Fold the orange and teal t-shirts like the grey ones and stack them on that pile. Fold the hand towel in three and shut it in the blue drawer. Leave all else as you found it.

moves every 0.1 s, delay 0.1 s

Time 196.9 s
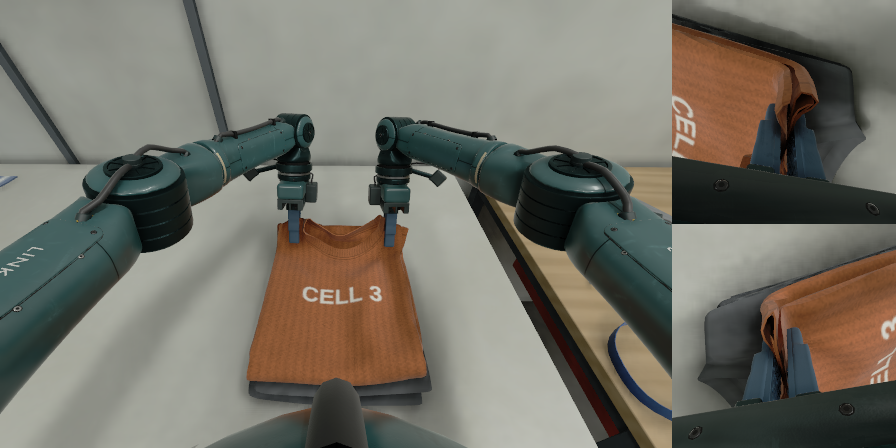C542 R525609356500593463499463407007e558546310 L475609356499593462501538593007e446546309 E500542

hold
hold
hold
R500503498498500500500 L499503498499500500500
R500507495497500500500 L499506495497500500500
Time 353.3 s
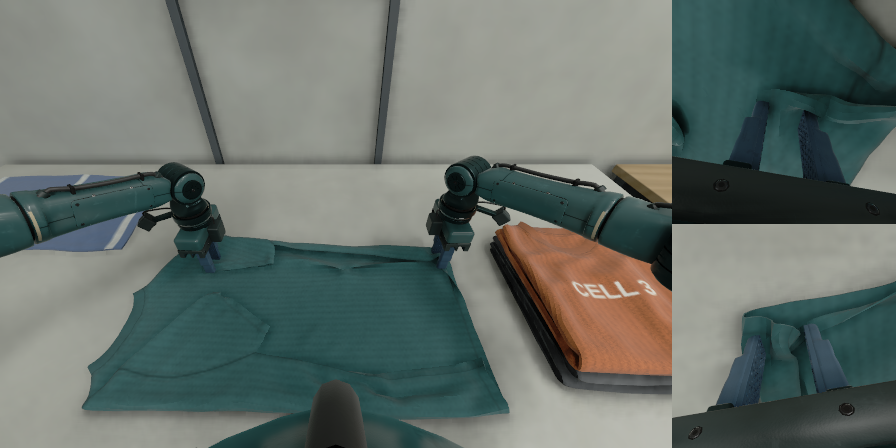C542 R556625359500600500500500400035e595555297 L427627355500600500500500600027e393550293 E500542

R500500500501500500494 L500502500500500500495
hold
hold
hold
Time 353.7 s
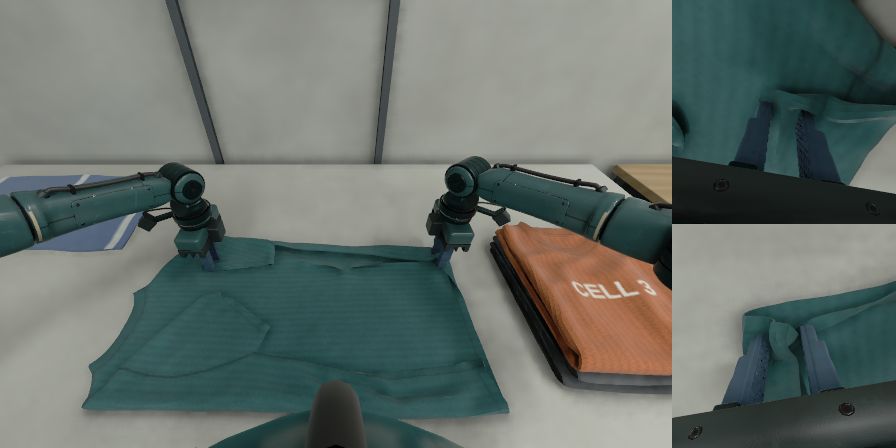C542 R556625359500600501500501400029e595555297 L427627355500600500500500600022e393550293 E500542

R500501500499500500494 L499501500500500500495
hold
hold
hold
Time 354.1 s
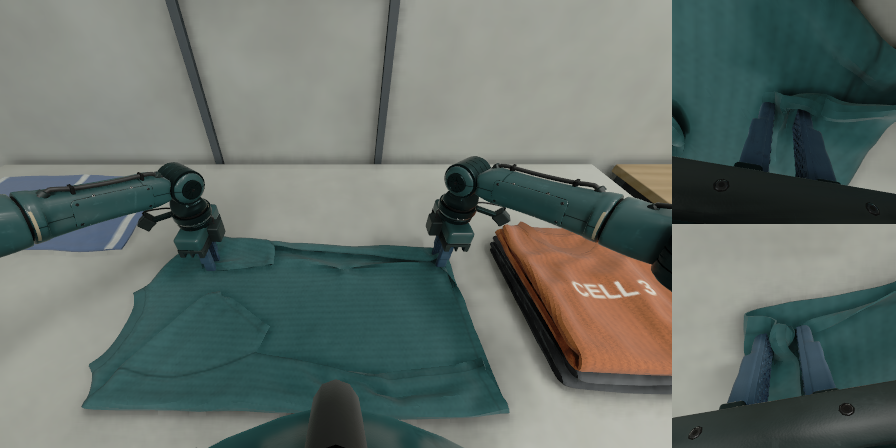C542 R556625359500600500500500400023e595555297 L427627355500600500500500600018e393550293 E500542

R500500500500500500495 L500502500500500500496
hold
hold
hold
R500500501500500500493 L500501500500500500495
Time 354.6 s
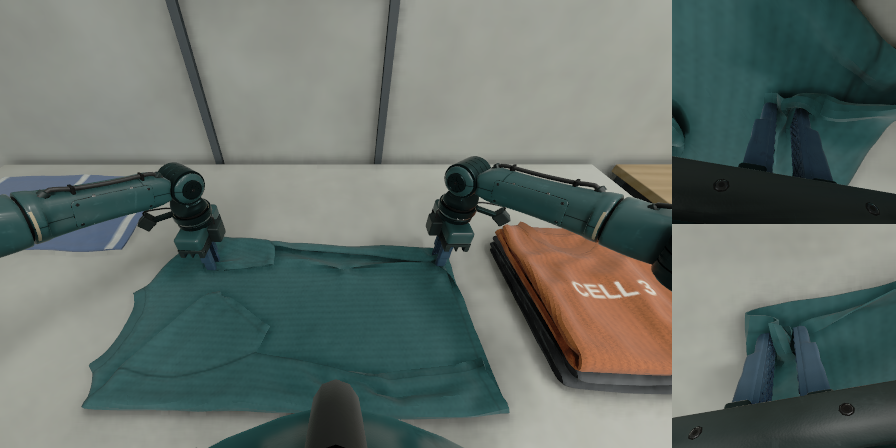C542 R556625359500600500500500400018e595555297 L427627355500600500500500600014e393550293 E500542

hold
hold
hold
R500500500500500500497 L499502499500499500497
R500500500500500500497
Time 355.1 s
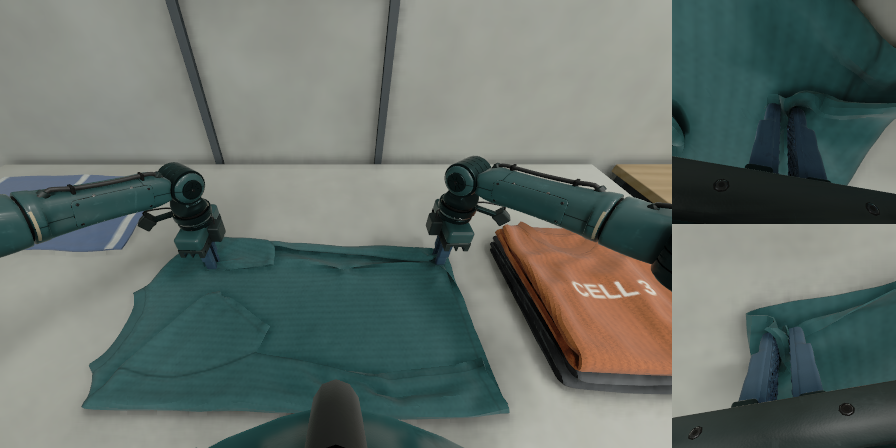C542 R556625359500600500500500400011e595555297 L428627355500600500500500600008e393550293 E500542

R500500500500500500497 L499501500500500500505
hold
L500502500499500500495
hold
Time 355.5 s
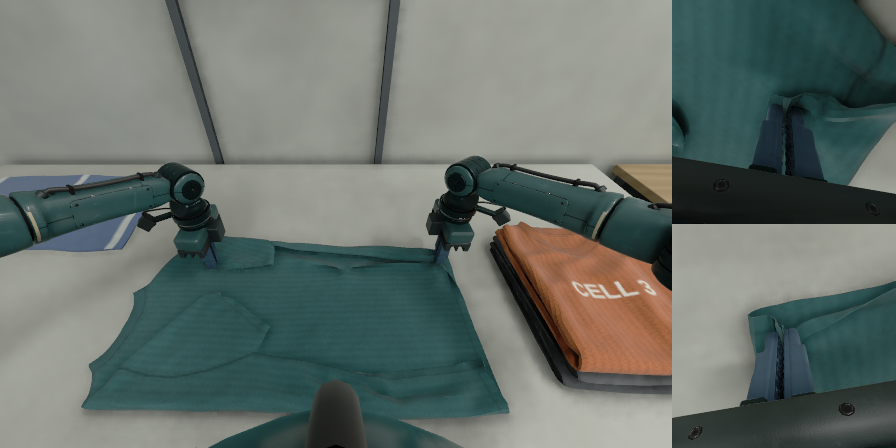C542 R556625359500600500500500400003e595555297 L427627355500600500500500600005e393550293 E500542

hold
R500501500500500500490
hold
hold
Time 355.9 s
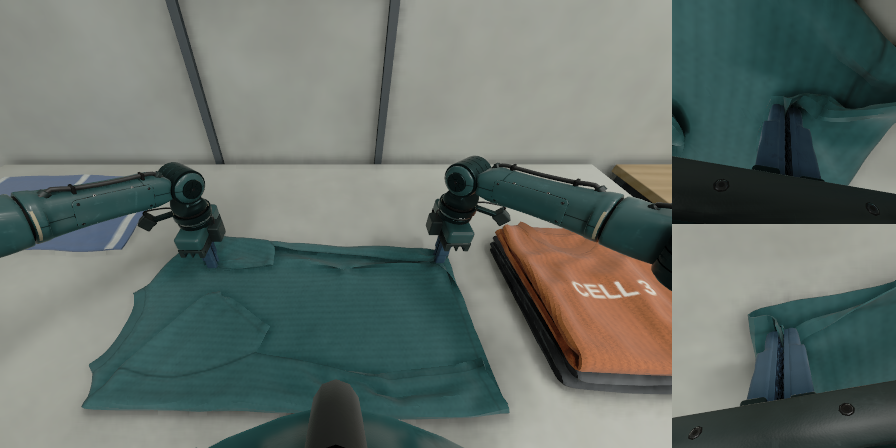C542 R556625359500600500500500400003e595555297 L427627355500600500500500600002e393550293 E500542

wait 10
R500496501 L499496501
R500493501 L499490502
R500491501 L500486504
R500491501 L500484504
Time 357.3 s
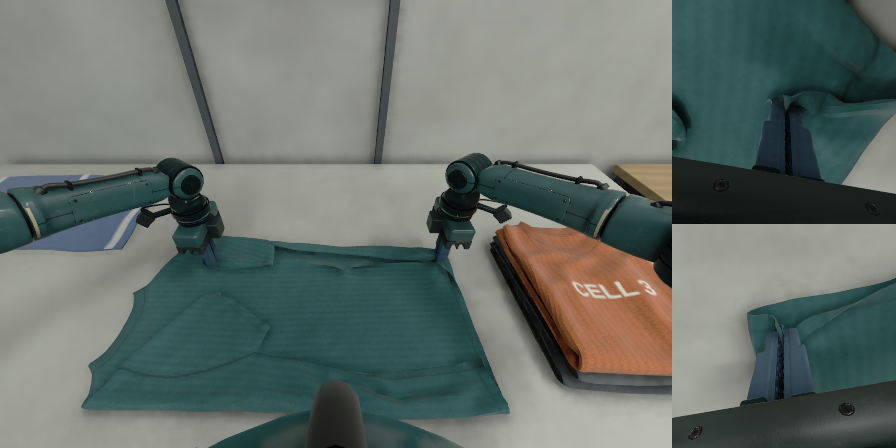C542 R556623359500600500500500400003e595554297 L427624356500600500500500600002e393549293 E500542

R500490501e501492501 L501482505
R500489500 L501481505500500501500
R501488500 L501479506
R501488500 L501479506
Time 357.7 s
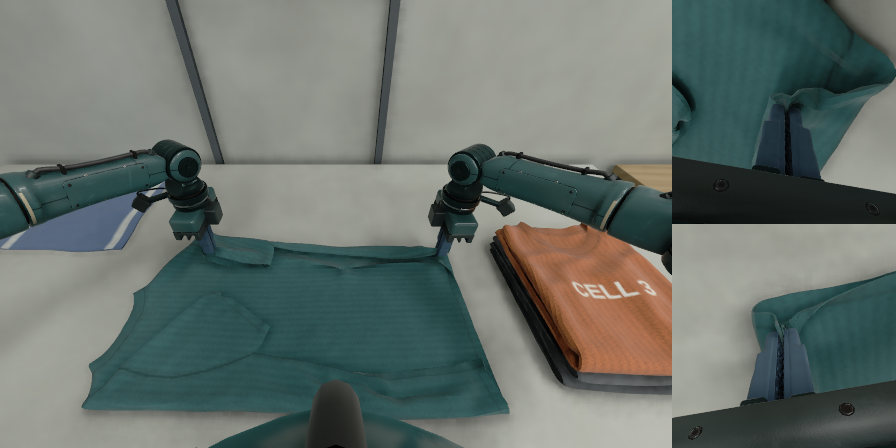C542 R556619360500600500500500400003e596551297 L428616358500600500500500600002e394546294 E500542

R500489500 L501479506
R500490499 L501480506
R501493499 L501488503
L501495501
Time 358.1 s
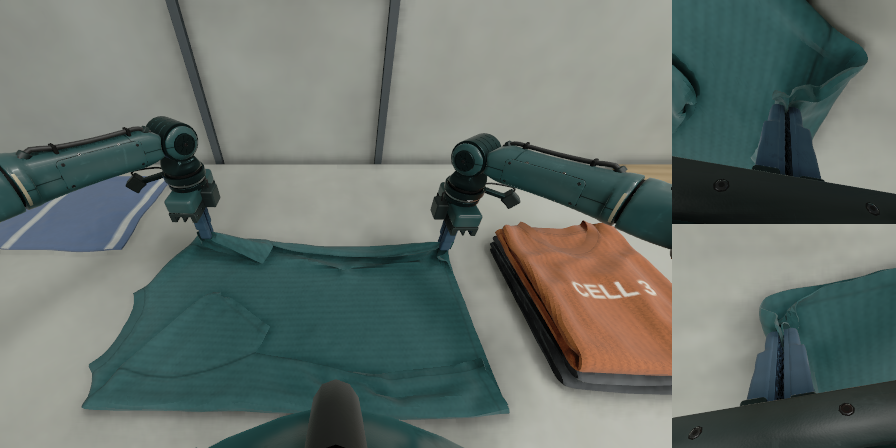C542 R556614359500600500500500400003e597550297 L428608361500600500500500600002e395543295 E500542

L500500500
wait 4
L500501499
hold
hold
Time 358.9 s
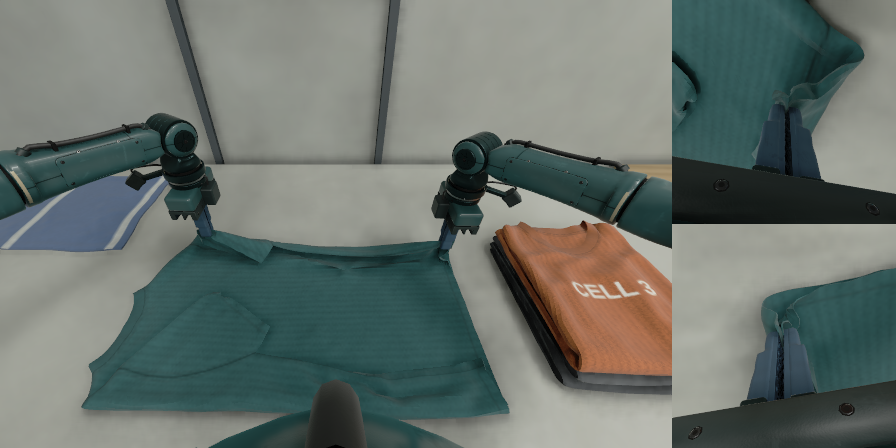C542 R557614359500600500500500400003e597549297 L428607360500600500500500600002e395543295 E500542

hold
hold
R500497498501499500500 L502490499501500500500e498491499
R500494496502499500500 L505479498502500500500
R500492495503500500500 L507473497503500500500
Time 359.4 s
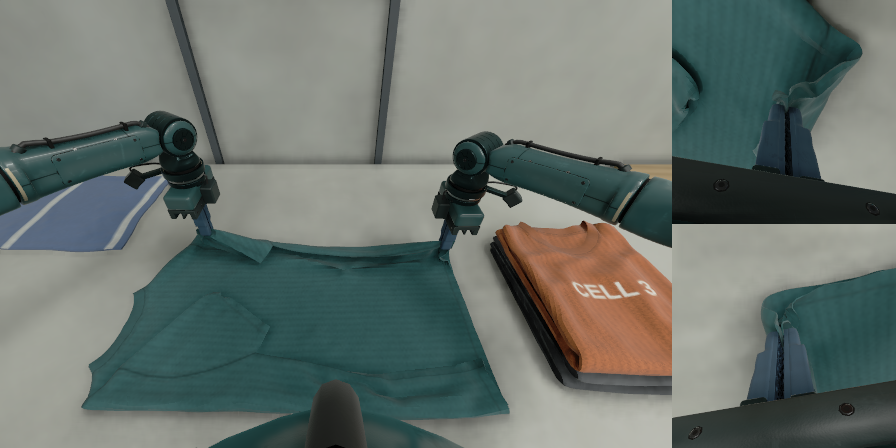C542 R557613359500600501501501400003e597549296 L429605360500600501500499600002e394541295 E500542

R500492495 L506475497502500500500
R501492495502500500500 L505475498502499500500
R500492494502500500500 L506476496502499500500
R500493491503500500500 L507479491503500500500
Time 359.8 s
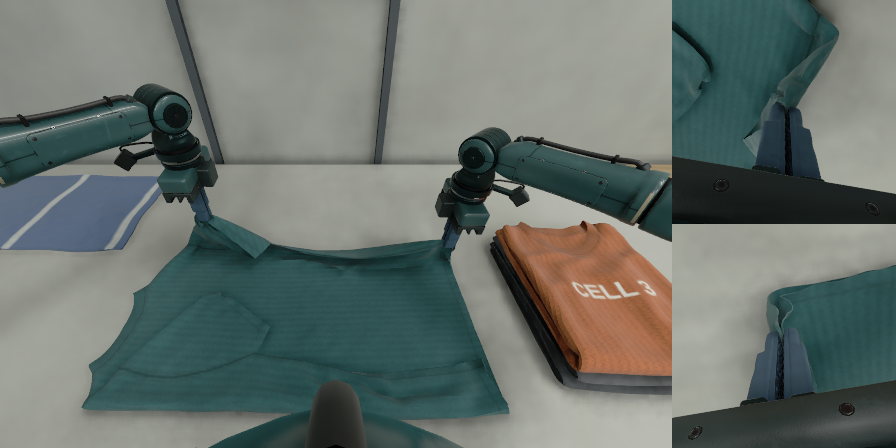C542 R557610357500600504501504400003e601548294 L431594359500600504499496600002e393537294 E500542

R500494489503500500500 L507483486503500500500
R500494488503500500500 L506484483503500500500
R500495487503500500500 L506487482503500500500
R500500487503500500500 L505497480504500499500
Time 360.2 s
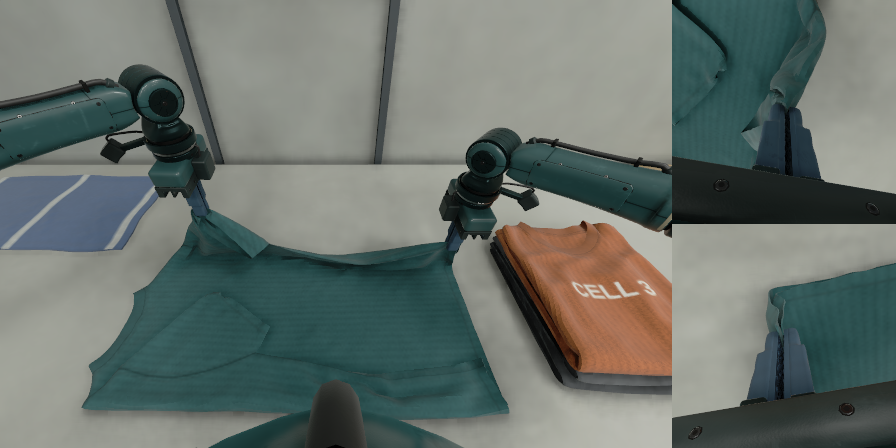C542 R557607351500600510500510400003e606546290 L435586352499600510499490600002e388533289 E500542

R500504487503500500500 L503507478503501499500
R500506487503500500500 L501513478503501500500e486503486
R500507487503500500500 L502514478503500500500e487501486
R501508487503500500500e509499491 L502513477503500500500
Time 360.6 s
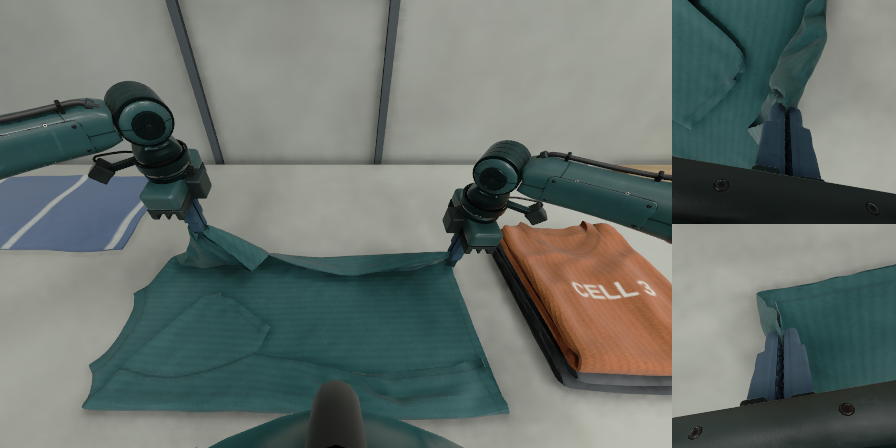C542 R557608346500599514500514401003e610547287 L436589343500599514500486599002e383534285 E500542

R501507488503500500500e509498491 L501513477502500500500
R500506490e506501493 L501515479
R500507491 L501516482501500499500
R500507492 L501516483
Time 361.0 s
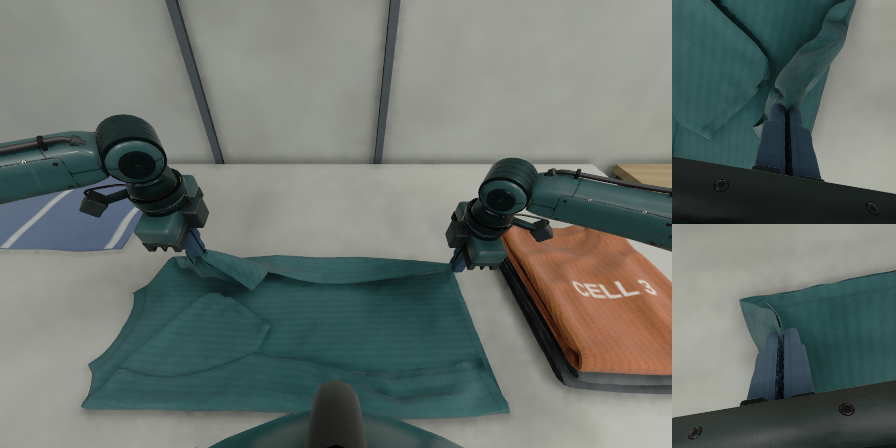C542 R557611341500599517500517401003e613547284 L436595334500599517500483599002e379536280 E500542

R500508491 L500517483
R500508491 L500516483
R500508492 L501516483
R500507492 L501516483
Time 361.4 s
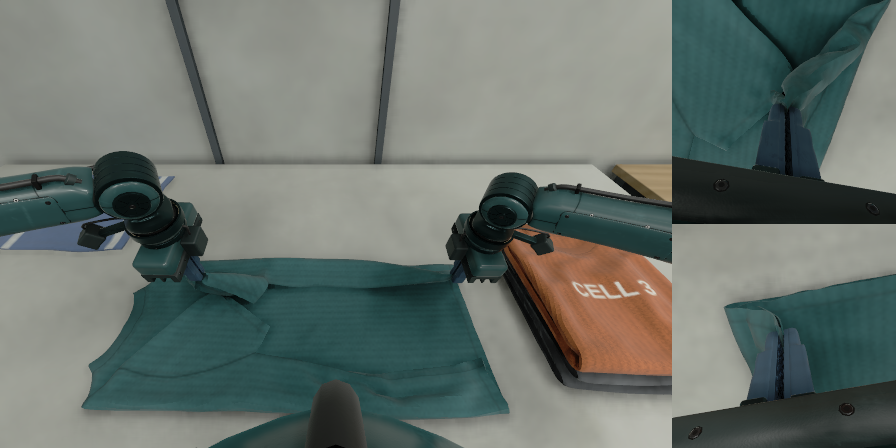C542 R557615338500599517500517401003e614548282 L437602327500598517499483598002e376538276 E500542

R500507492 L500517483
R500508492 L500517482
R500508493 L500519482
R500507493 L500519482
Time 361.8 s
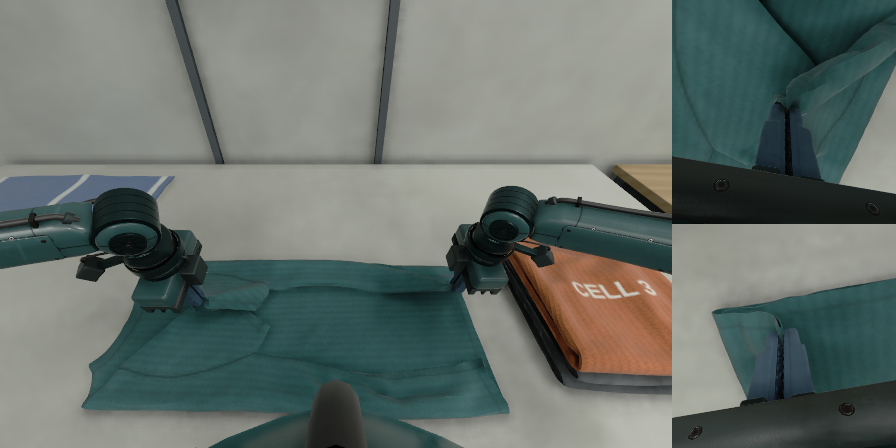C542 R557618334500599517500517401003e615550280 L437609319500598517499483598002e374541273 E500542

R500507493 L500519482
R500508493501500500500 L501519482
R500508493 L501518483
L500511489
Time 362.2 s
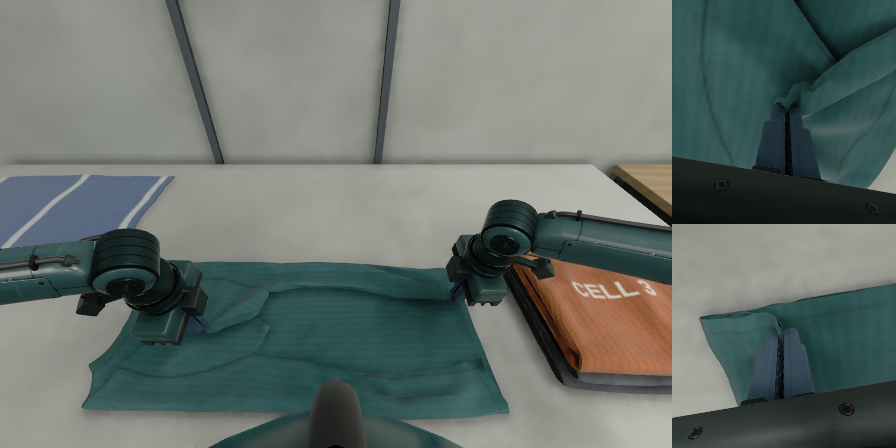C542 R557621331500598518500518402003e616551279 L437618311500599517499483599002e373545270 E500542

hold
hold
hold
R500500500
hold
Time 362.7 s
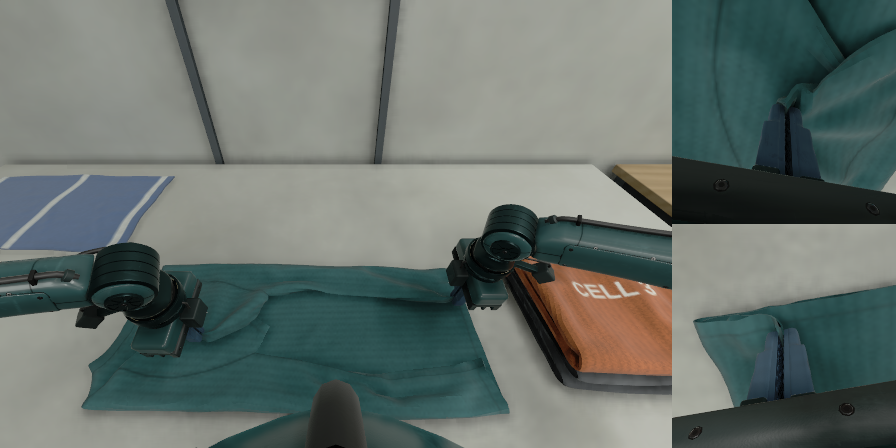C542 R557622331500598518500518402003e616551278 L437619309500599517499483599002e372546269 E500542

L500500501
hold
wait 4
R500498498 L500497496
R500497496 L499495493
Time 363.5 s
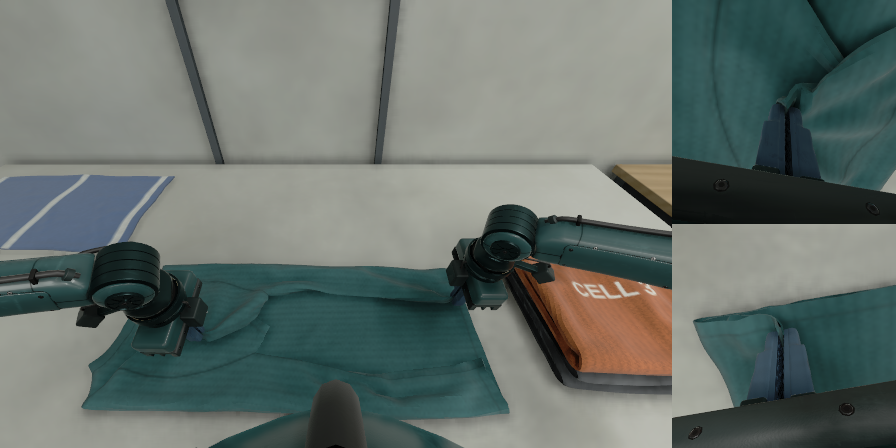C542 R557622331500598518500518402003e616551278 L437619310500599517499483599002e372546269 E500542

R500496495 L499494491
R500496494 L500494491
R501496494 L500494491
R500497495 L500495491
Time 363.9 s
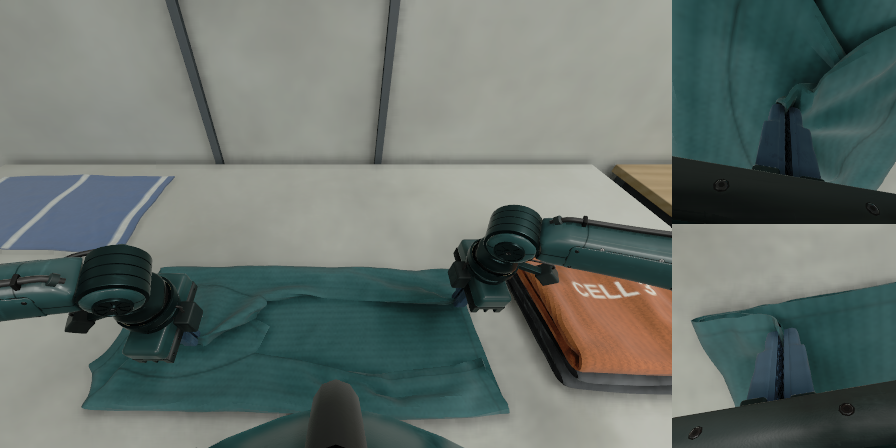C542 R557620329500598518500518402003e617551277 L437617306500598517499483598002e371545267 E500542

R500499496 L500499492
R500503496 L500504493
R500505496 L500507493
R500505496 L500507493
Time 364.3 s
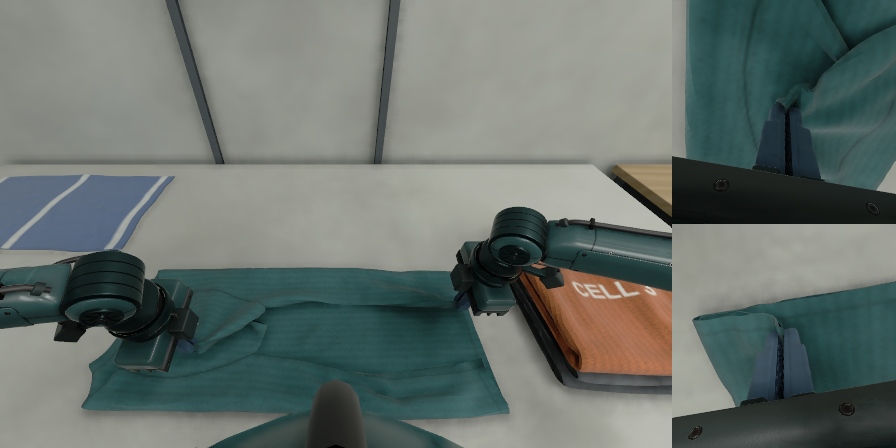C542 R557620327500598518500518402003e618551276 L437616303499599517499483599002e370545266 E500542

R500504496 L500507494
R500504496 L500507494
R500503497 L500504496
hold
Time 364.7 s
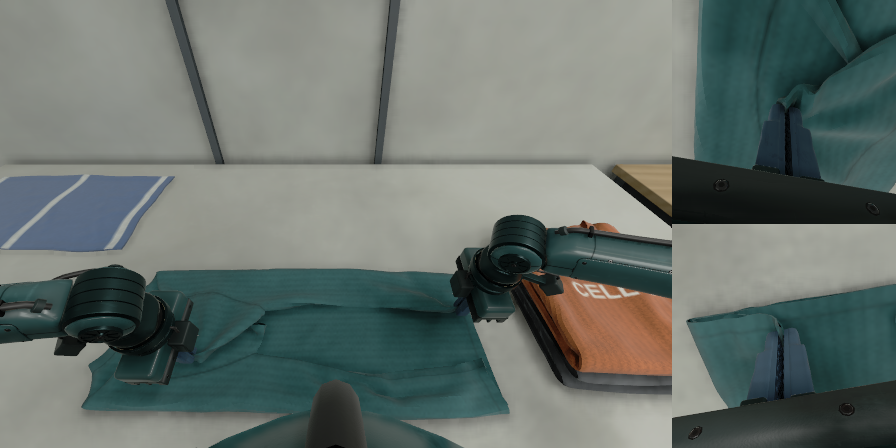C542 R557622325500598518500518402003e618551275 L437620300499599517499483599002e370546265 E500542

hold
hold
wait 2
R500500500498500500510 L500501500498500499510
R500501500496500500514 L500502500496500500515
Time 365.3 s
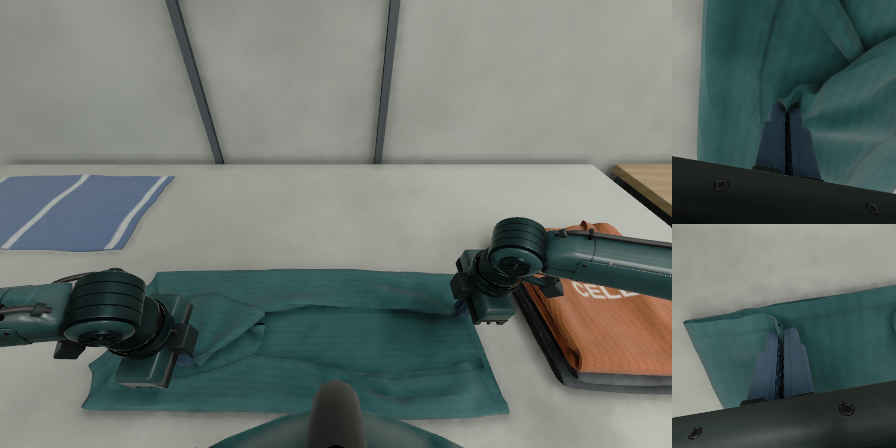C542 R557622325500599517500517401003e618551275 L437620299500599517499483599002e370546265 E500542

R500501500495500500500 L500502499496500500500
R500501499495500500510 L500501499496501500513
R500500499496500500500 L500501499495500500500
R500500498496500500500 L500502498495500500500
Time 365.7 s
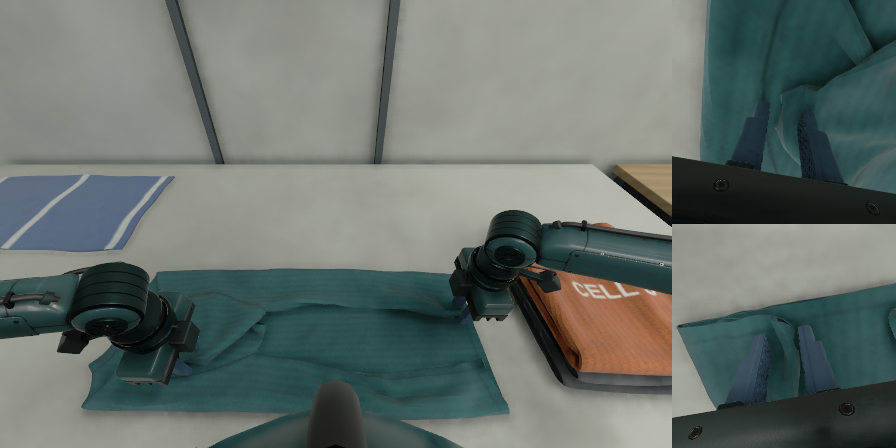C542 R557623324500599510500510401025e617552277 L437620299500599510500490599026e370546266 E500542

R500501494495500500500 L500502494495500500500e501497503
R500502489494500500503 L500502488494500500503
R500502485493500500500 L500502485494500500500
R500502484493500500500 L500503485494500500500
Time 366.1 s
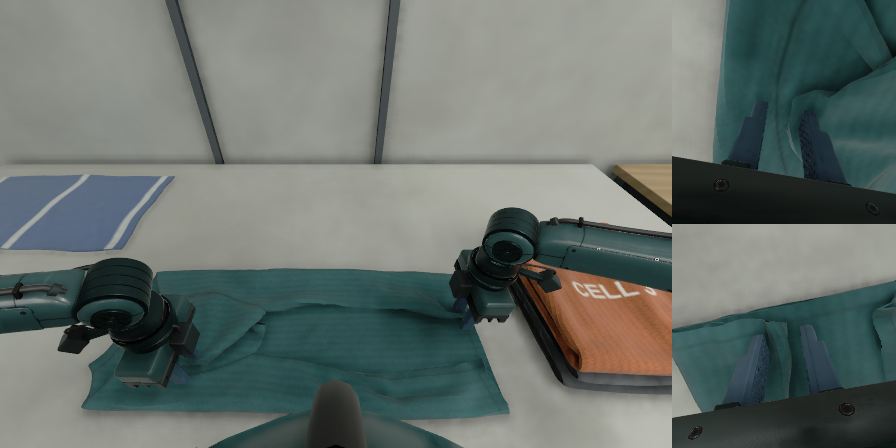C542 R557623321500600502500502400028e617552278 L437621296500600502500498600029e371546267 E500542

R500502485494500500500 L500503486494500500500
R501499486495500500503 L499500488494499500503
R504483489498503500500e506490494 L495485501497497501500
R506464493501506500500e510482490 L490469516501494501500
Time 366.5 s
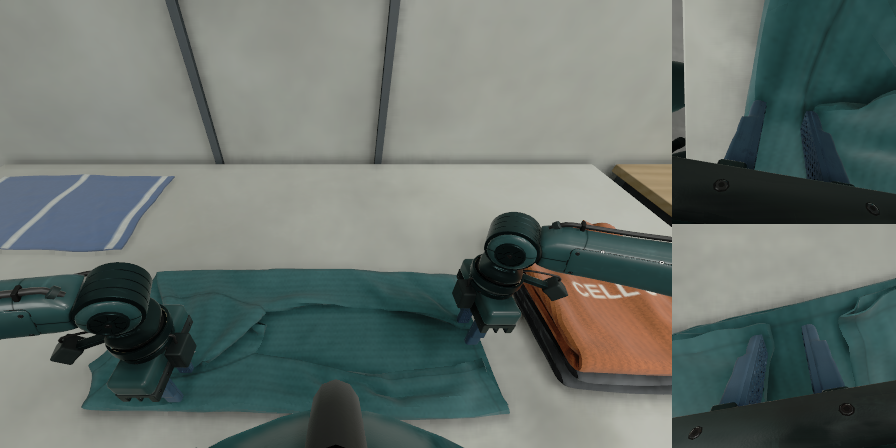C542 R557623315500600494500494400031e617552277 L437621290500600494498506600032e371546266 E500542

R508456494502507499500 L488462523503492500500
R508455494503508499504 L488462524503492500504
R508455494503508500500 L489462524503492500500
R508458494503507500500 L489464522503493500500
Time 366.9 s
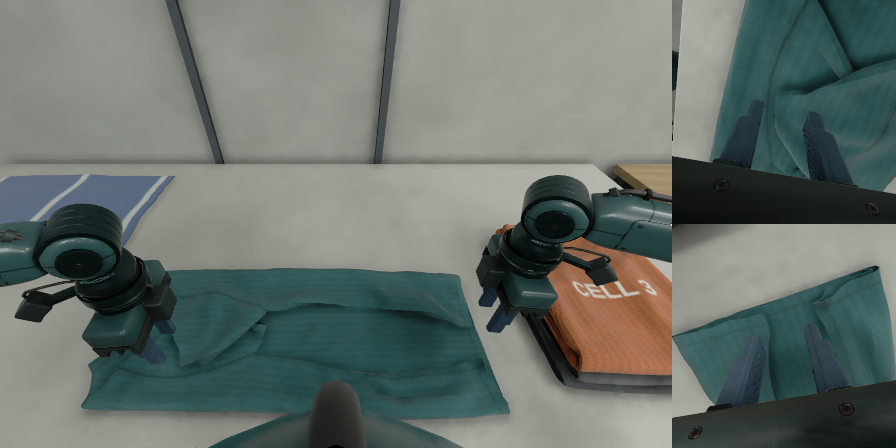C542 R560604312500600498488498401035e622544272 L432605300500600498488502599036e369541263 E500542

R505475496 L493477514502496501500
R501492499
R500500501499500500500
R500500501 L500501500500500500500
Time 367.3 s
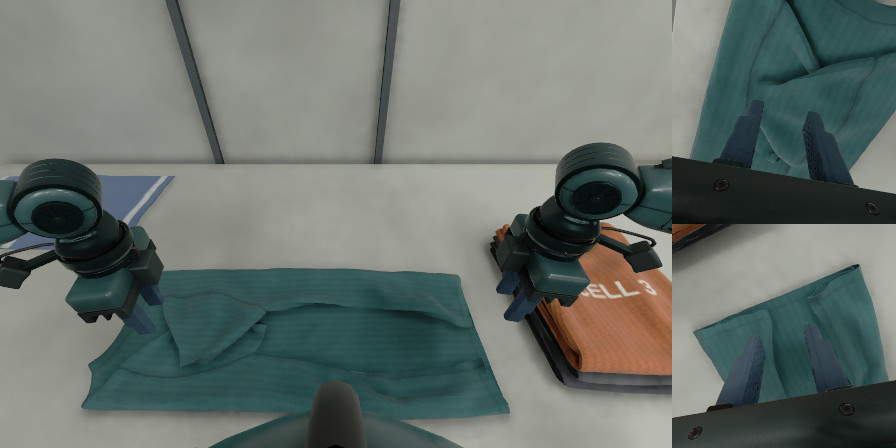C542 R562595311500600500484500401035e624541268 L429597305500600500482500598036e369538262 E500542

hold
hold
B499498500
B497493500
B494486500
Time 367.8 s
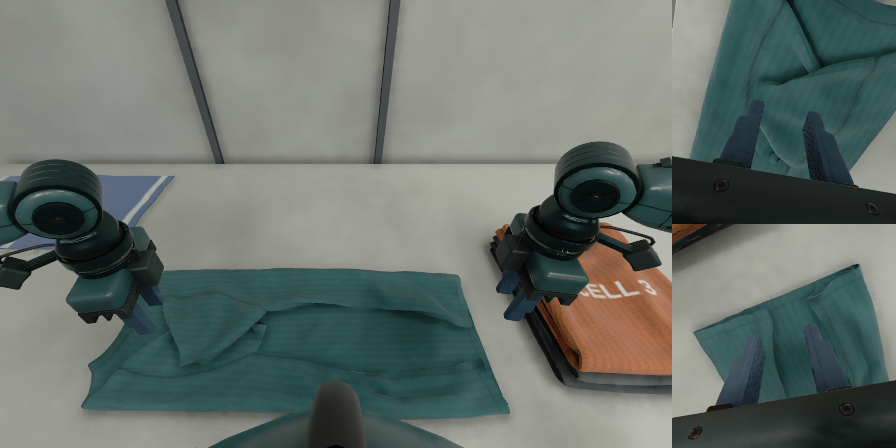C542 R562595311500600500483500401035e624541268 L429597305500600500482500598036e369538262 E500542

B492479500
B490474500
B488470500
B487467500
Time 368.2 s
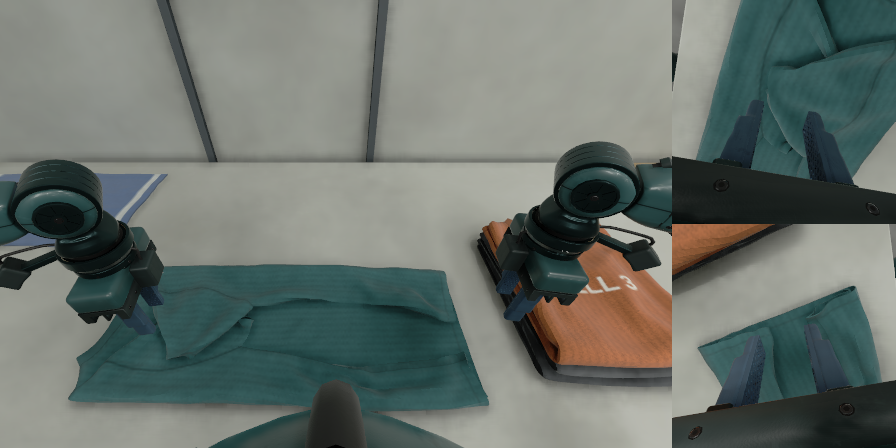C542 R562595311500600500484500401035e624541268 L429597305500600500482500598036e369538262 E500542

B487466500
B487468500
B488471499
B490476499
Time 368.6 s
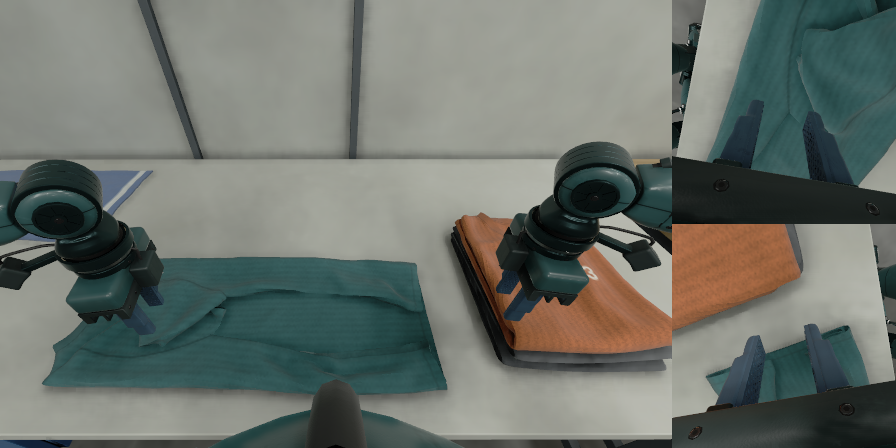C542 R562595311500600500484500401035e623541268 L429597305500600500482500598036e368538262 E500542

B493482500
B496489500
hold
hold
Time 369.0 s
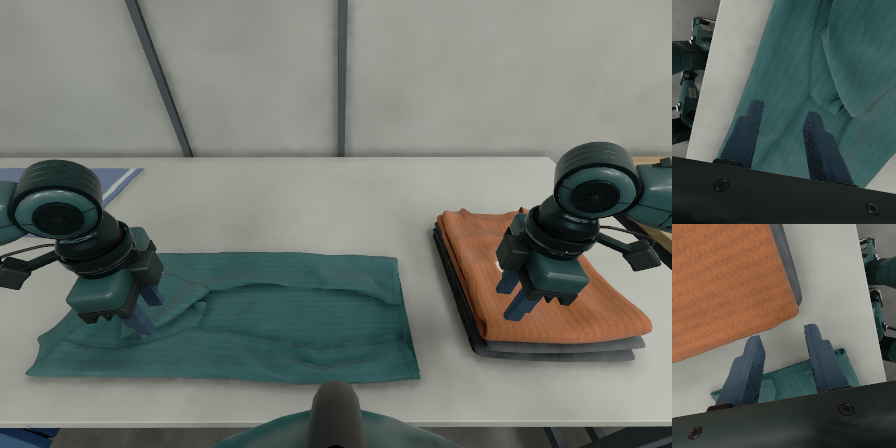C542 R562595311500600500484500401035e623541268 L429597305500600500482500598036e368538263 E500542

B500500500
B501496500
B505489500
B510482500
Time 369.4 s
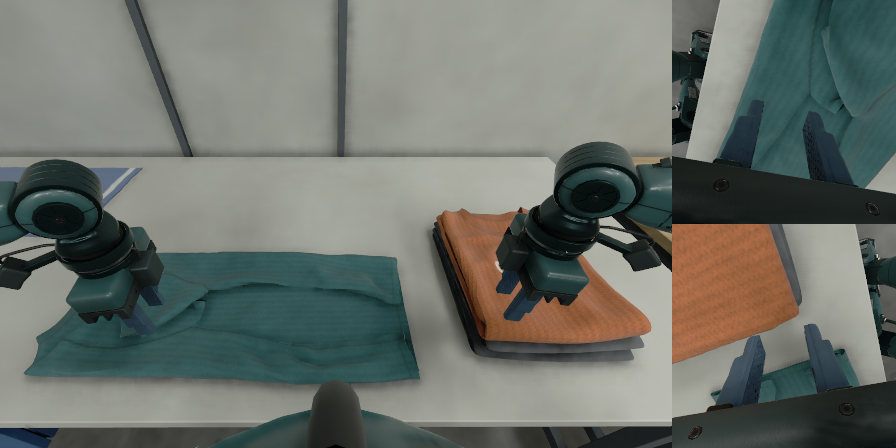C542 R562595311500600500484500401035e624541268 L429597305500600500483500598036e369538263 E500542

B512478500
B511479500
B507486500
hold
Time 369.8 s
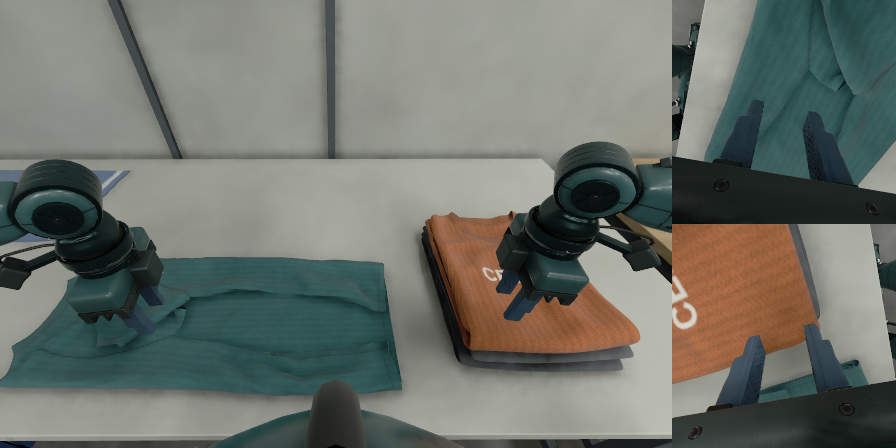C542 R562595311500600500484500401035e623541268 L429597305500600500482500598036e368538262 E500542

hold
hold
hold
hold
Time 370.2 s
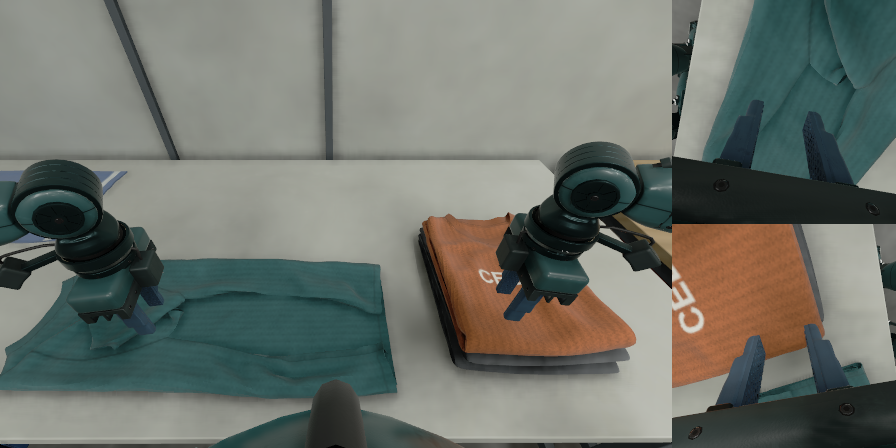C542 R562595311500600500484500401035e624541268 L429597305500600500482500598036e369538263 E500542

hold
R493501497500507500500 L511501511500493500500
R486503494500514500500 L522501522500486500500
R483504494500517500500 L527502527500484500500
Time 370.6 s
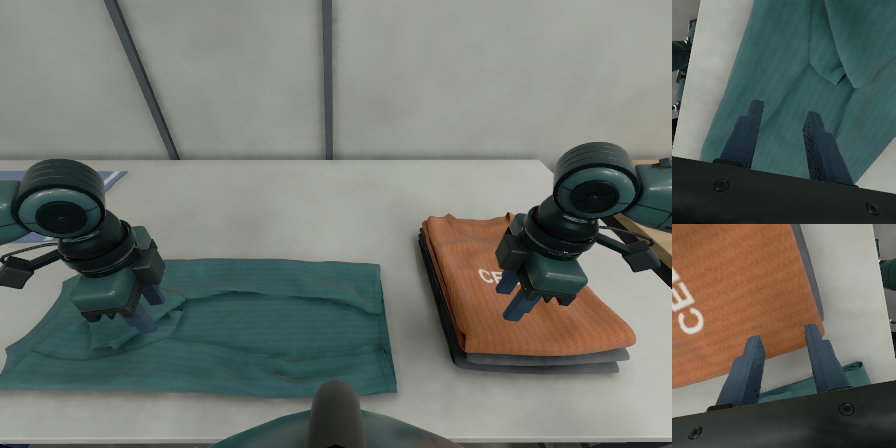C542 R561595310500600500480500402035e624541269 L431597307500600500479500598036e370538265 E500542

R483503493500517500500 L526501526501483500500
R483503492500516500500 L526501526501483499500
R483503493500516500503 L526501527501483499503
R483504493499517500500 L526502526501484500500
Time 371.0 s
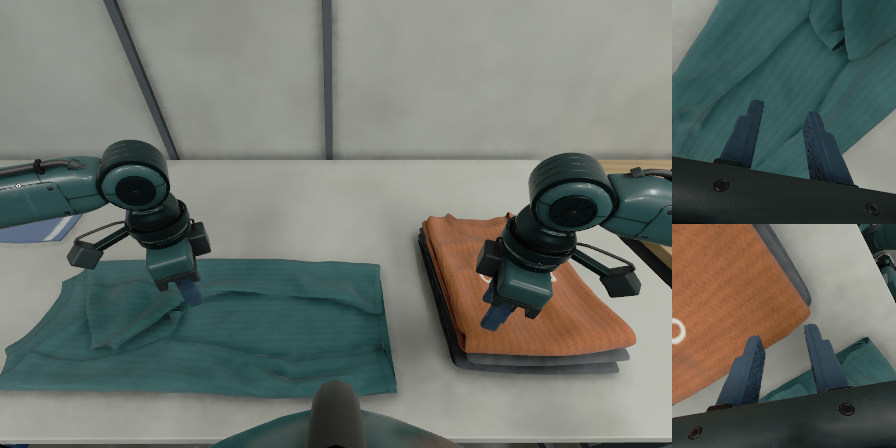C542 R553596307500600500453500411035e620542275 L444598320500600500452500588037e382539283 E500542

R483503493499517500500 L526502526501484500500e526499527
R483503493500517500500 L526502526501484500500e526498524
R483503493500517500500 L526501526501483499500e527499523
R483504493500516500500 L526501526501483499500
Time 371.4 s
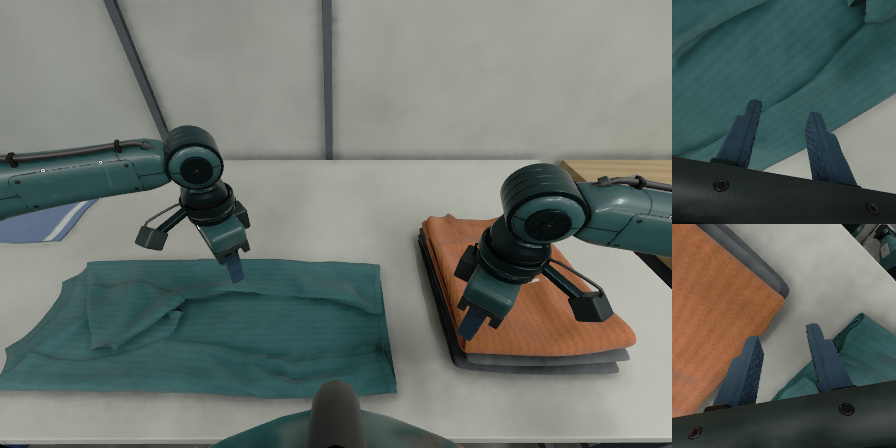C542 R546598304500600500435500424038e617543279 L453599330499600500435500576039e390538292 E500542

R483503493500516500500 L526501526501484500500
R483503493500517500500 L526502526501484500500
R483504493500517501500 L528502524501484500500
R483508494500515501500 L534506516501485500500
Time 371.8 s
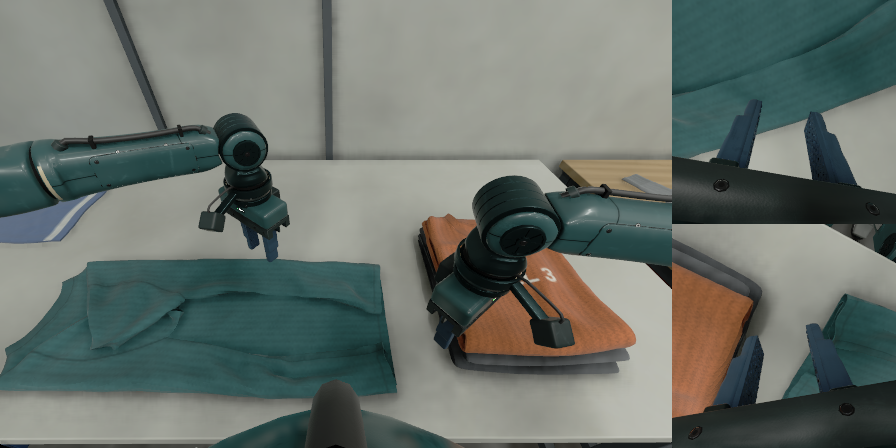C542 R539599301500600500418500442038e611545285 L464600341500600500418500557039e403539301 E500542

R483511496499514502500e487504511 L541510507501486501500
R483513497499514502500e488506510 L544513502502486501500e540504514
R482513497500514502500 L545514501502486501500e542505511
R482513496500514502500 L545513501502486501500e543507508
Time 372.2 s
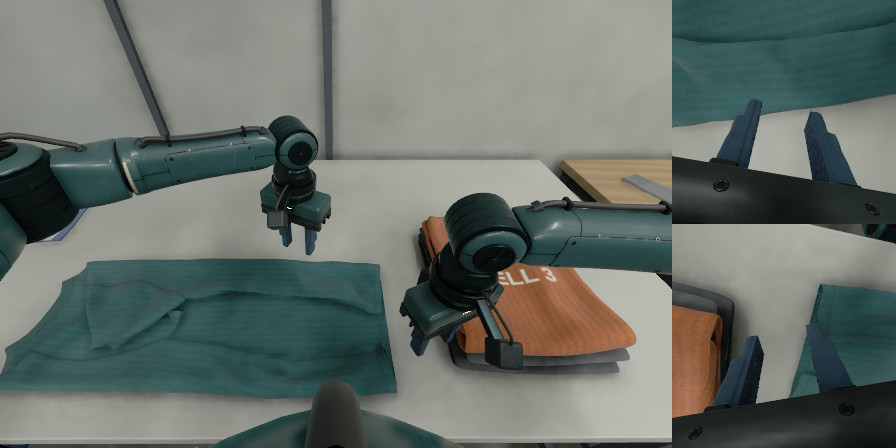C542 R531603299498600499408498462038e606548290 L481603346498600500407498537039e419541307 E500542

R482513497499514502500 L545513501501486501500e546506506
R483513496499514502500 L545513502501487501500
R483513497500514502500 L545513502501487501500
R483513497500514502500 L545512501501486501500
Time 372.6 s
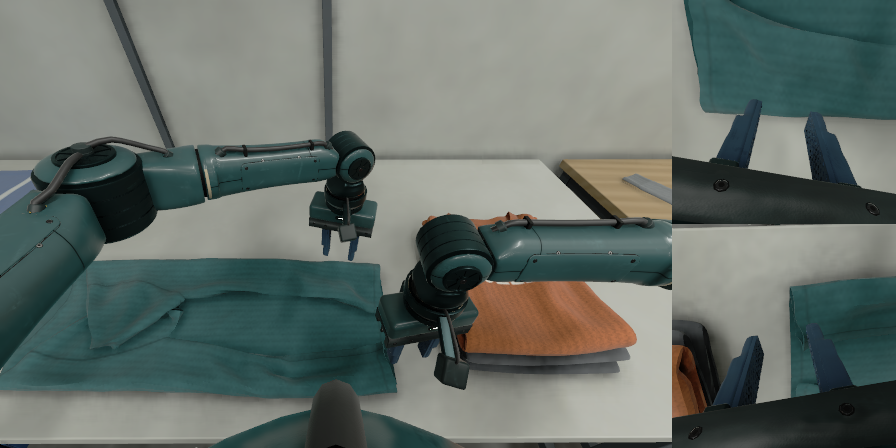C542 R523609298496600499402496482038e601552294 L500609347495600500402495517039e439544310 E500542

R483512497499512502500 L542511501502487501500
R489507498500507502500 L526507500501492501500
R496503499500503501500 L509503500
hold
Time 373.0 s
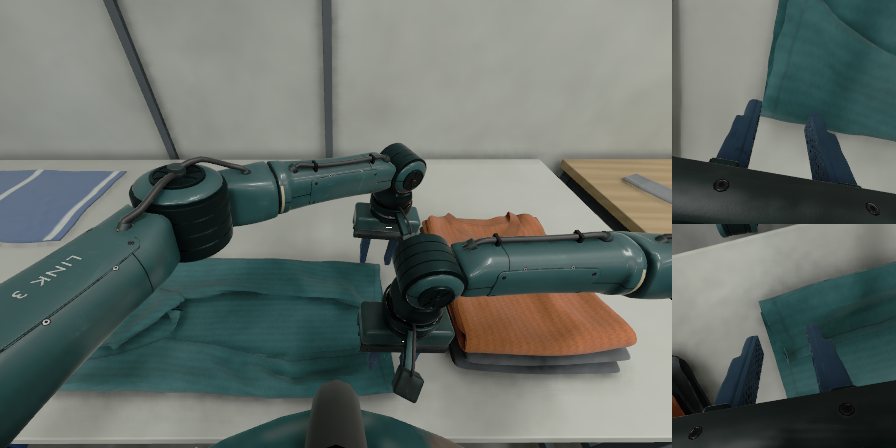C542 R517614297493600500400493499038e596557296 L517614347493600499400493500039e459548307 E500542

hold
hold
hold
R501499501
hold
